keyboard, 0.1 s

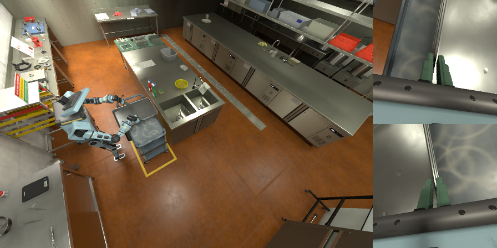R -530 1552 1043, 41 78 47, 54 21 -82, 8. L -790 1552 1328, 60 78 20, 54 -20 -82, 8. Base. Camera 2506, 7 84 54, 100 -8 0

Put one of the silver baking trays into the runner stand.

R> r14 s1 x8 L> r13 x8
